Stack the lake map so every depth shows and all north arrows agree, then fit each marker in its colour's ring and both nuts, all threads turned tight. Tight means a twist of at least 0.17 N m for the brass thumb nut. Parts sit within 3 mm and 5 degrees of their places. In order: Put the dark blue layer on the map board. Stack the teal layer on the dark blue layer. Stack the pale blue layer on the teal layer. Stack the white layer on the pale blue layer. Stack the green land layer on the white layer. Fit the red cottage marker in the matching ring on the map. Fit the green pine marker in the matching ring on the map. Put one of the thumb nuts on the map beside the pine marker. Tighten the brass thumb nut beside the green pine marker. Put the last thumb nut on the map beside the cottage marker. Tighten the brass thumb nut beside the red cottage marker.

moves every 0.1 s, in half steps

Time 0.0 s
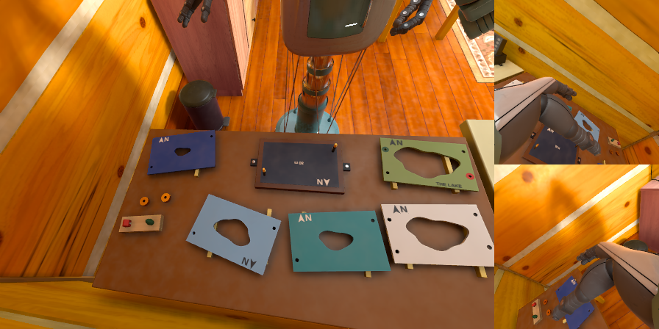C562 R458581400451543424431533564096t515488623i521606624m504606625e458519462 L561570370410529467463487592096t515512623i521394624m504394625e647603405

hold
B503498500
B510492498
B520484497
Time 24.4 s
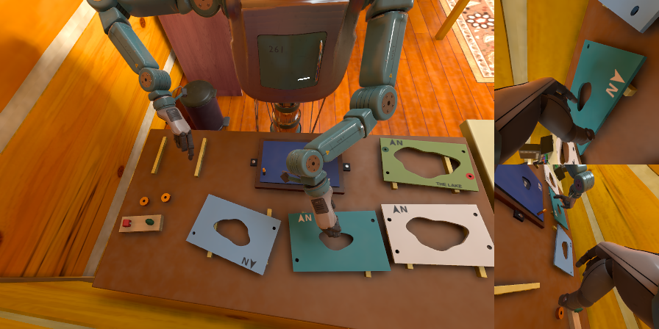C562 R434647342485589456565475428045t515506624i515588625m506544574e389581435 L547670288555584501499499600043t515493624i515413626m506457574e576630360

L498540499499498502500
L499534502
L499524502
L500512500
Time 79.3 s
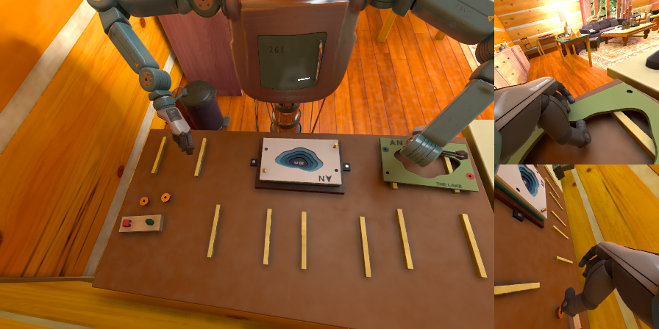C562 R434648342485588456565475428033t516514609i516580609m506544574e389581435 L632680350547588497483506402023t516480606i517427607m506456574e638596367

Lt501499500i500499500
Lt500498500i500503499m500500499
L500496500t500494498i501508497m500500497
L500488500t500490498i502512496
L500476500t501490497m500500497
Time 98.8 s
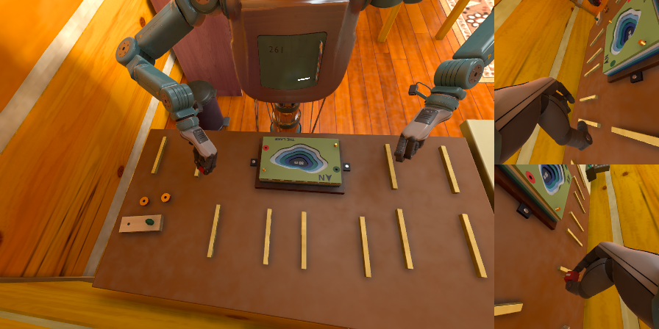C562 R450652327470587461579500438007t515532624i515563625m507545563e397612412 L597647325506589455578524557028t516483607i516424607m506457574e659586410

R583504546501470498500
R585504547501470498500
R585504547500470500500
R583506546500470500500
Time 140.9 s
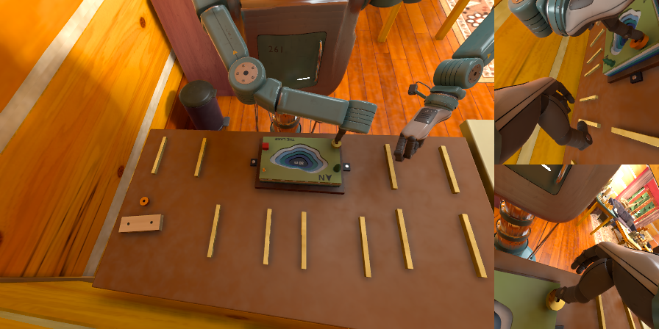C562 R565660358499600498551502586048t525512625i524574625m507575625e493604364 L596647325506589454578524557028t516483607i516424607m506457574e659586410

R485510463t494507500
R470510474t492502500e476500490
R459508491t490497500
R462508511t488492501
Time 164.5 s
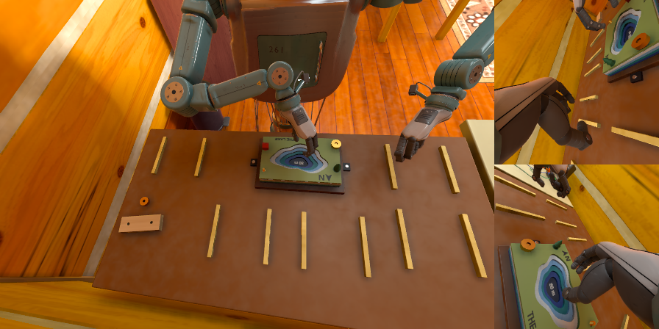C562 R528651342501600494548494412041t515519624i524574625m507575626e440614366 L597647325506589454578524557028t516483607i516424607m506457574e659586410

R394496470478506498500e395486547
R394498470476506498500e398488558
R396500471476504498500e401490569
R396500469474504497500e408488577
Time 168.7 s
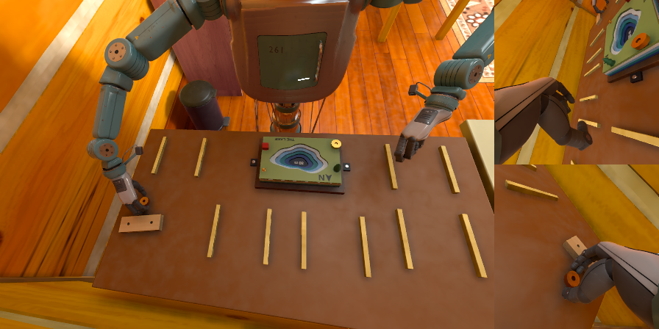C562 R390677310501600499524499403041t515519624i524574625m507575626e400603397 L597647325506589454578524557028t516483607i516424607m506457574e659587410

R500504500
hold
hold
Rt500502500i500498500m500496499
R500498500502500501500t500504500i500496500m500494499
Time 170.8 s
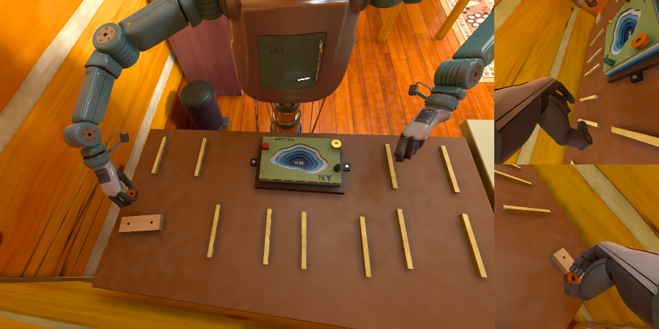C562 R389658310500600500524500403023t515527624i524565625m506565625e396594401 L597647325506589455578524557028t516483607i516424607m506457574e659587410

hold
hold
R508498502500496500500
R520494503498492501500
R537490508498486501500
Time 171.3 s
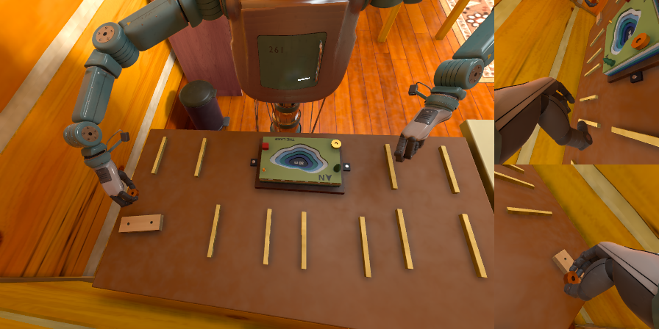C562 R391658311500600500526500403023t515527624i524565625m506565625e395594402 L597647325506589455578524557028t516483607i516424607m506457574e659587410

R553486512496478501500e492488514
R571482514494470498500
R585482516494466498500
R592486520494462500500
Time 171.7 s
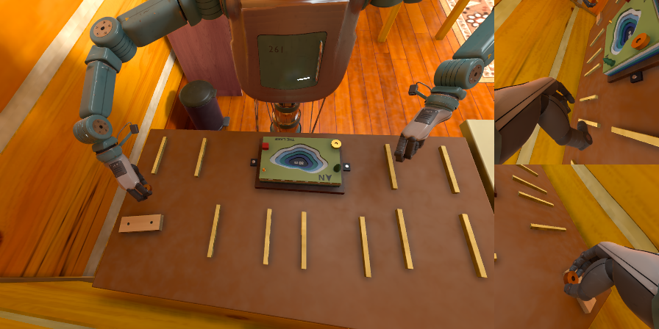C562 R406654313500600496546496411023t515527624i524565625m506565625e394592405 L597647325506589455578524558028t516483607i516424607m506457574e659586410

R594488520494460500500
R596492521494460500500
R596492519496460501500
R596494519496460501500e506502483
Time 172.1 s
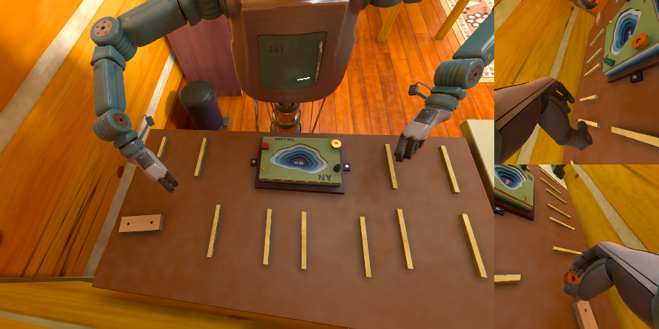C562 R426652317501600491570493428023t515527624i524565625m506565625e394592405 L597647325506589455578524558028t516483607i516424607m506457574e659586410

R596496519496458501500e508498477
R596498519496458501500
R596500519496460501500
R597500517496460501500
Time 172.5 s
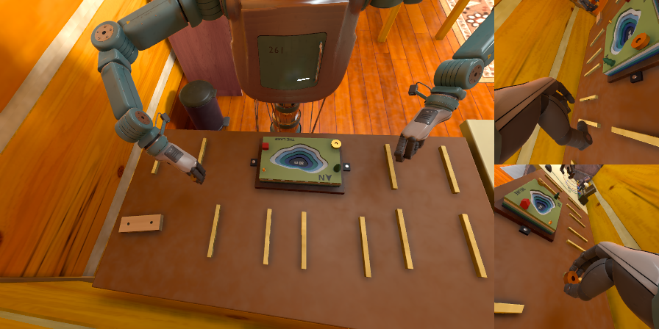C562 R447652321502599488588492453023t515527624i524565625m506565625e396593400 L596647325506589454578524557028t516483607i516424607m506457574e659587410

R596502519496460501500
R596504519496460501500t500515496
R594504518498460501500e531508452
R594504518498460501500e536506447
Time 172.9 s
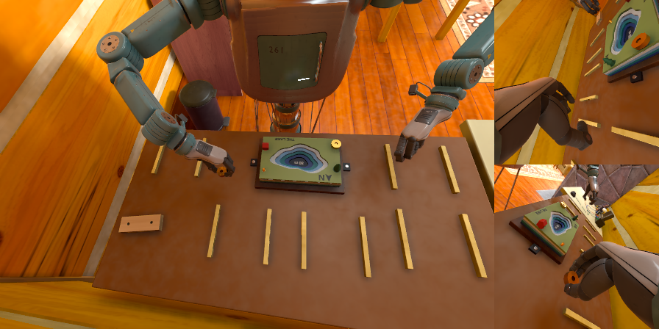C562 R467652325505599486598493481023t515527624i523565625m506565625e401596391 L597647325506589455578524558028t516483607i516424607m506457574e659586410

R594506518498460501500e541508447
R594514518497460503500e548514444
R589516515497462503500e551516447
R577522514498468501500e549516455
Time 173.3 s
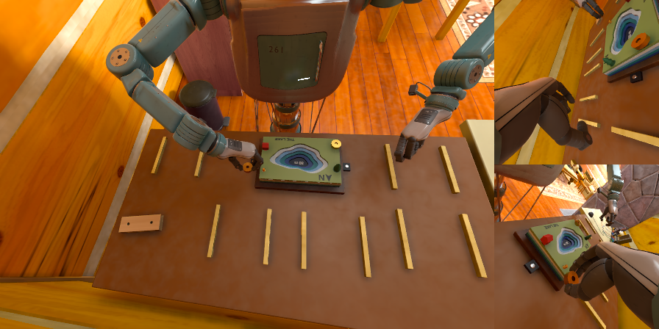C562 R485654328506599486600495507023t514527624i523565625m506565625e411598379 L597647325506589455578524558028t516483607i516424607m506457574e659586410

R561522512498474501500
R541518509498482499500
R525512507500490500500
hold
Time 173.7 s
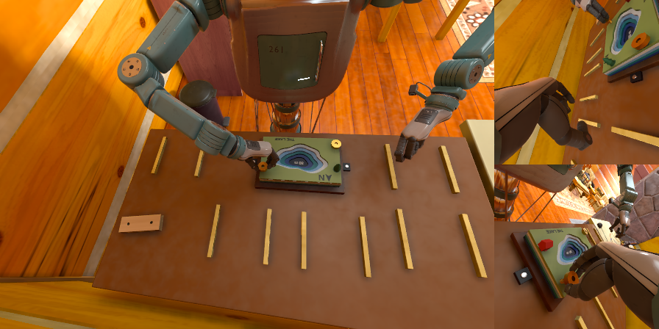C562 R497659330508599486597496524023t514527624i523565625m506565625e418601374 L597647325506589455578524558028t516483607i516424607m506457574e659586410

R504500501
hold
hold
R498502499499500502500
R498504499499500504500
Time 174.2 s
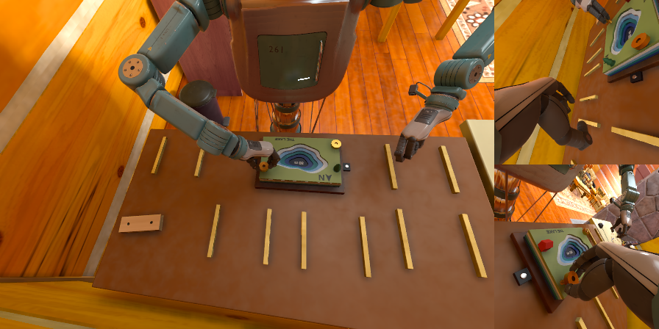C562 R497659330507599486597497524023t514527624i523565625m506565625e418601374 L597647325506589455578524557028t516483607i516424607m506457574e659586410

R498506499
R498506501499500504500
R498506501
R500506500
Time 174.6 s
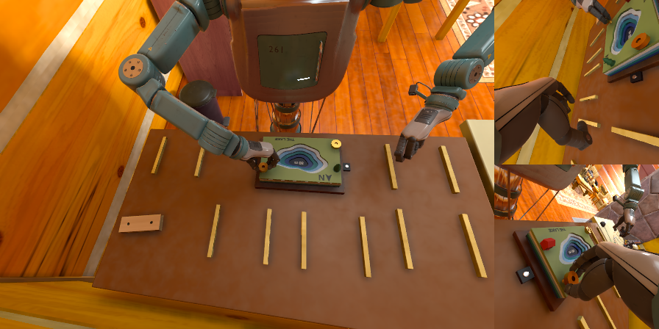C562 R497660330505599486597499524023t514527624i523565625m506565625e419601373 L597647325506589455578524557028t516483607i516424607m506457574e659586410

R500508500
R500508500
R500506500
R500504500500504500500
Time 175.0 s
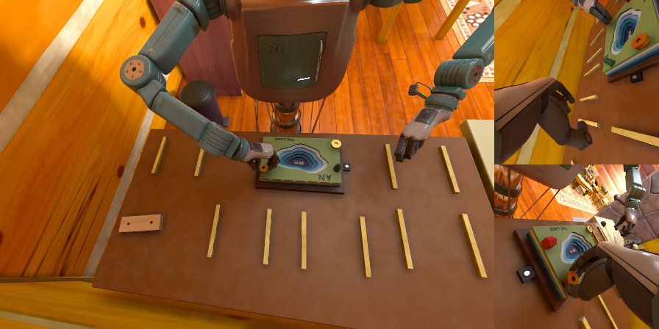C562 R497662330505599486597499524023t514527624i523565625m506565625e419602373 L597647325506589455578524557028t516483607i516424607m506457574e659586410

R498502499500530500500
R498504499499560502500
R498502499499574502500
R500502500500578500500e479518524
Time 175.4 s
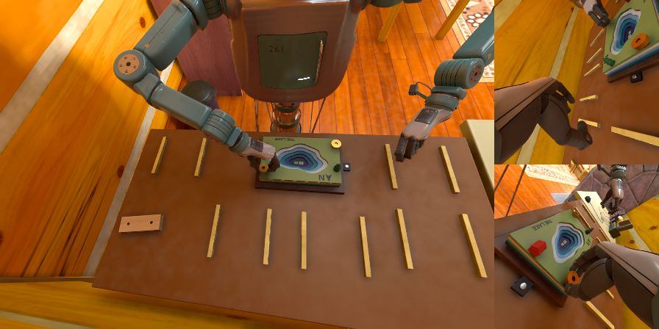C562 R497662330498599485599500483023t514527624i524565625m506565625e415599376 L597647325506589454578524558028t516483607i516424607m506457574e659586410

R500504500500578500500e491560529
R498502499500564500500e500564525
R496502499500534500500
R496502499t503514496
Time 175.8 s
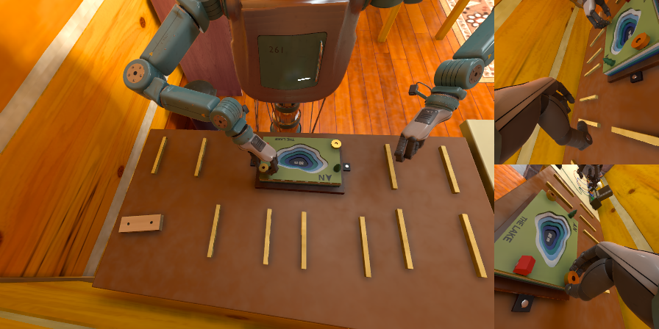C562 R497662330494599486586499449023t514527624i524565625m506565625e414609380 L597647325506589454578524557028t516483607i516424607m506457574e659587410

R496502499500502500500
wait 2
Rt500507499i500496499m500496499
Rt499500500i500499500m500499500
Rt500499500i500501500m500501500
Rt500499500i500502500m500502500
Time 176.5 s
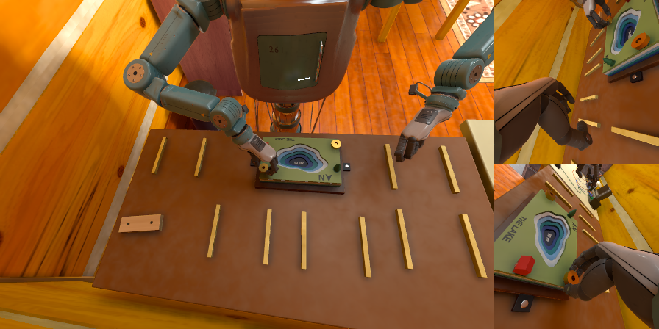C562 R497662330494599486586498449026t515526624i524567625m506566625e414609380 L597647325506589454578524557028t516483607i516424607m506457574e659587410

Rt500498500i500502500m500502500
Rt500497500i500502500m500502500
Rt500494500i499507500m500508500
Ri499507500m500507500
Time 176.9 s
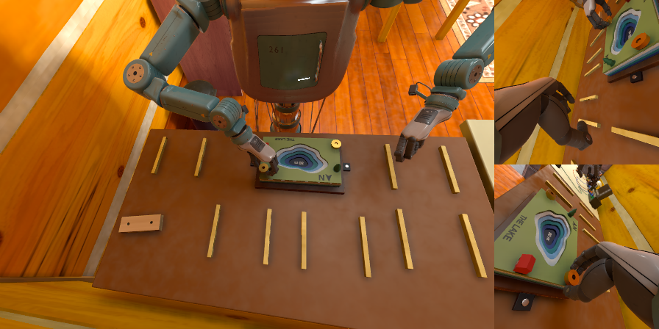C562 R496662330493599486586499449036t515521624i524572625m506572625e414609381 L597647325506589455578524557028t516483607i516424607m506457574e659587410

Ri500504500
Rm500501500
R500498500500482500500
R499494502500452500500
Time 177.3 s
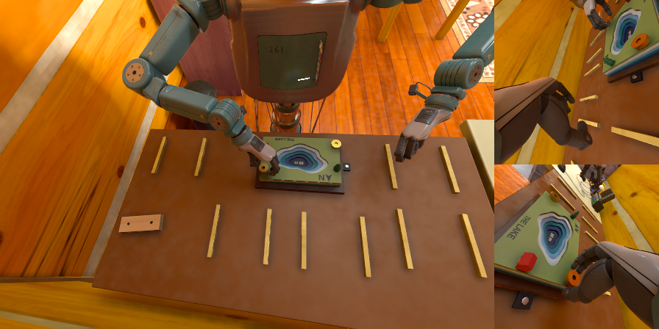C562 R497662330494599486588499453041t515519624i524575625m506575625e414609380 L597647325506589454578524557028t516483607i516424607m506457574e659587410

R498490499500430500500
R498490499500422500500
R499490498500420500500
R500490500500420500500
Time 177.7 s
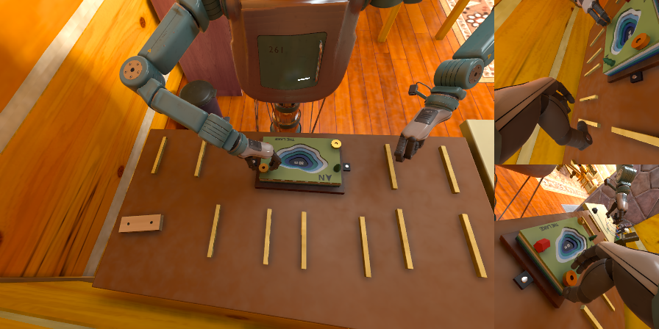C562 R496660330502599485599499512041t515519624i524575625m506575625e416604377 L597647325506589455578524558028t516483607i516424607m506457574e659587410

R506492502508436500500
R514500502523468508500
R518504511526492511500
R512506526
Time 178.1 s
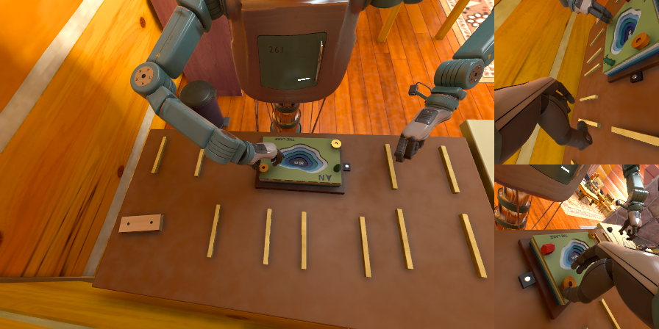C562 R499660331501600498594500533041t515519624i524575625m506575625e425605370 L597647325506589455578524558028t516483607i516424607m506457574e659587410

R512506534503500503500
R523504533
R535504517t502502500
R541502500t502503500
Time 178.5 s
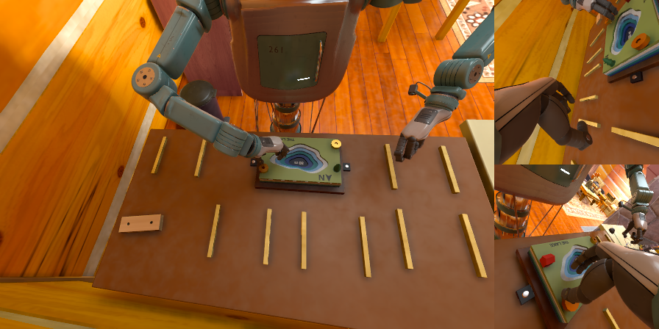C562 R504660337500600500594501533044t517516624i524575625m506575625e426605369 L596647325506589454578524557028t516483607i516424607m506457574e659587410

R536502482
R525502467t497504500
R506502460
R490502460t496499500
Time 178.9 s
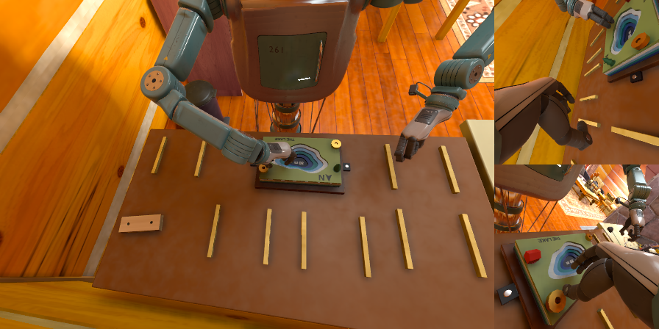C562 R508661331500600500594500533035t517525624i524575625m506575625e433606366 L597647325506589455578524558028t516483607i516424607m506457574e659587410

R473502468t496496500
R461502482t497493501e484492506
R458502502t499493501
R464502520t501493501
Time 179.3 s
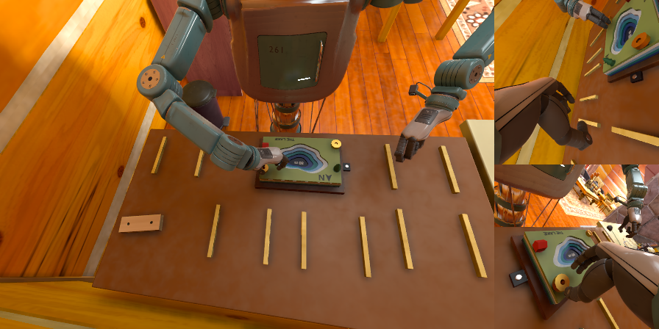C562 R501661329500600499594500533039t511521624i524575625m506575625e431605367 L597647325506589455578524558028t516483607i516424607m506457574e659586410

R477502533t502494501
R492502539t504496501
R511502538t504498500
R527502530t504501500
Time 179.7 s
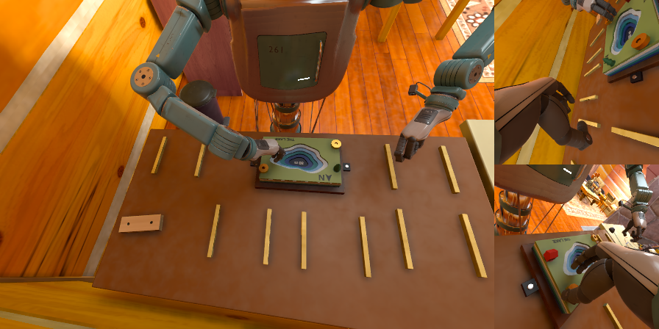C562 R501661336500600499594500533045t515515625i524575625m506575625e425605370 L596647325506589455578524557028t516483607i516424607m506457574e659586410

R536500513
R538500495t502504500
R534500480t500505499
R524500465t497506499
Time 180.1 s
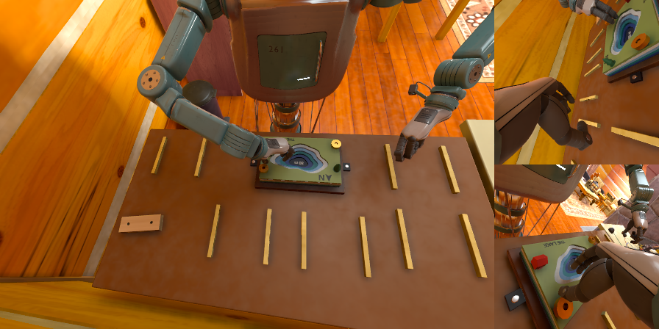C562 R508661335500600500594500533041t521519624i524575625m506575625e430606368 L597647325506589454578524557028t516483607i516424607m506457574e659586410

R505500458t493504499
R486502459t494501500e513492491
R471502470t494497500
R460502486t496494501
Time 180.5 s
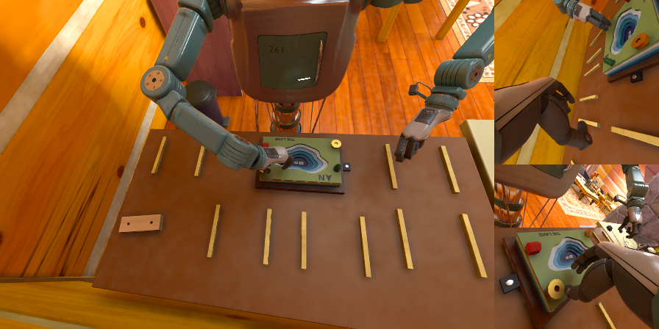C562 R505661328500600500594500533035t513525623i524575625m506575625e433605365 L597647325506589455578524557028t516483607i516424607m506457574e659587410

R458502504t498493501
R465502522t501493501
R479502534t502494501
R496502540t504495501
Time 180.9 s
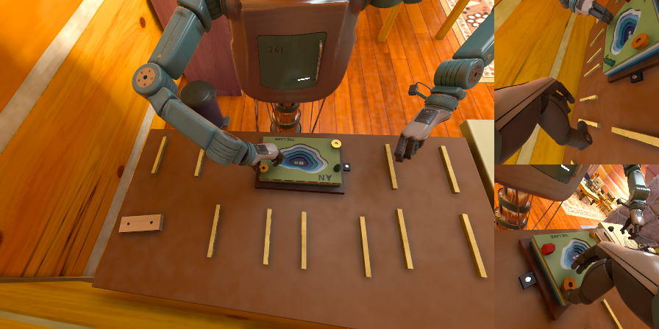C562 R499661332500600499594500533042t510518624i524575625m506575625e427605369 L596647325506589454578524557028t516483607i516424607m506457574e659587410

R513502536t505498501
R528502526t505500501
R536502511t504503500
R538502495t503505500
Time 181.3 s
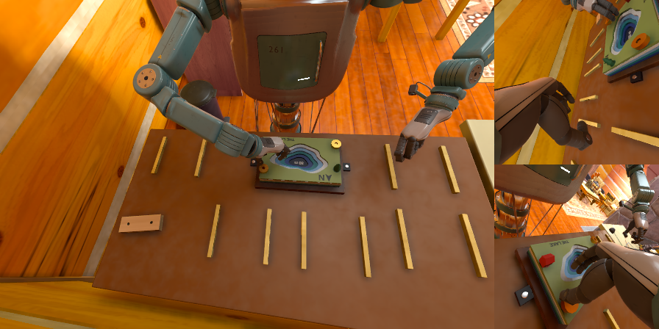C562 R505661337499600500594501533047t518513625i524575625m506575625e427606369 L596647325506589454578524557028t516483607i516424607m506457574e659587410

R533502477t501507499
R522500464t497506499e532494481
R503500457t493503499
R483502461t494500500
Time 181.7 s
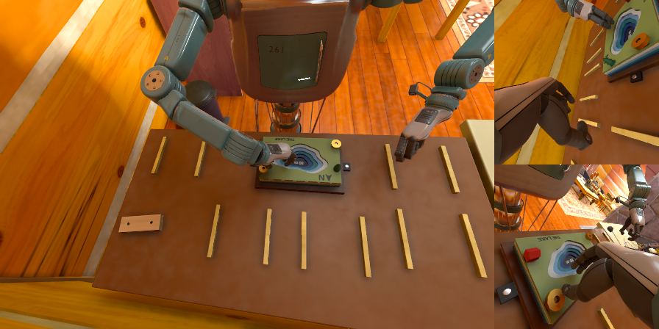C562 R508661332500600500594500533037t519523624i524575625m506575625e433605366 L597647325506589455578524558028t516483607i516424607m506457574e659587410

R468502473t494497501
R458502487t496494501
R459502506t499493501
R467504523t501493501
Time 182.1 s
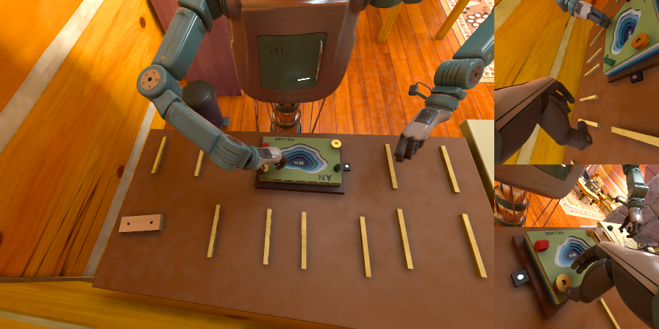C562 R501661329500600499594500533039t511521624i524575625m506575625e430605367 L597647325506589455578524557028t516483607i516424607m506457574e659587410

R481504534t503494501
R496504540t504495501
R513504536t505498501
R530502526t505500500
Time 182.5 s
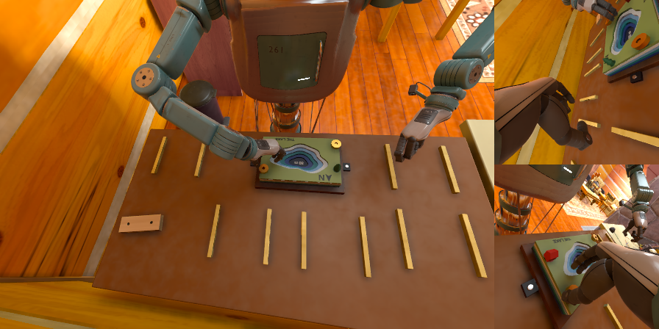C562 R501662336500600499594501533047t514513625i524575625m506575625e425606370 L596647325506589455578524557028t516483607i516424607m506457574e659587410

R539500510t504503500e520498489
R539500494t503505499e529498483
R531500475t500506499e532498481
R518502461t497506499
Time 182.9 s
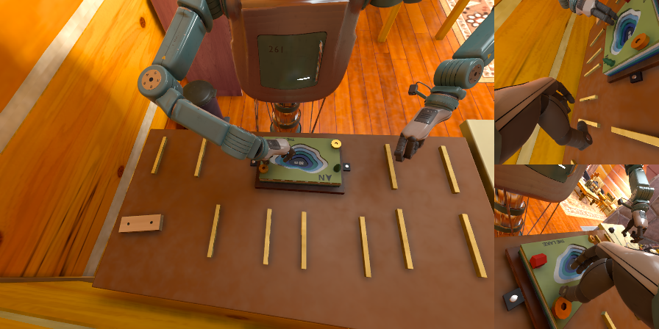C562 R508662336500600500594500533042t521518624i524575625m506575625e430606367 L597647325506589454578524557028t516483607i516424607m506457574e659586410

R499502456t494503500
R481502462t494500500
R467502477
R459502491t497494501
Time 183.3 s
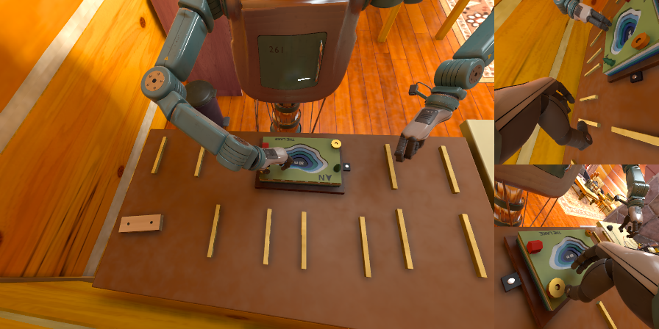C562 R504662328500600500594500533035t513525623i524575625m506575625e433606366 L597647325506589454578524557028t516483607i516424607m506457574e659587410

R461502508t499493501
R468502527t501492502
R482504537t502493501
R500504539t504495501
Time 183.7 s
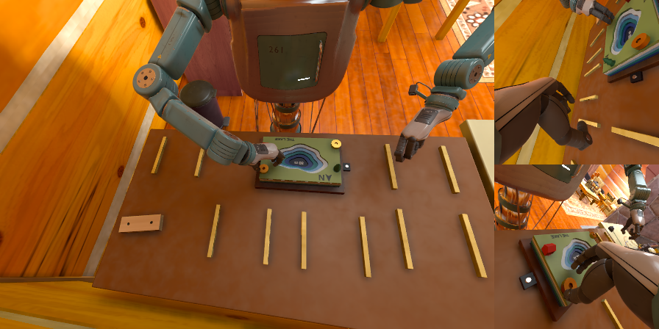C562 R499662333500600499594501533043t511517624i524575625m506575625e426606369 L596647325506589454578524557028t516483607i516424607m506457574e659587410

R516504535t505497501
R531504525t505500500e505498497
R539502508t504503500
R539500492t502506500
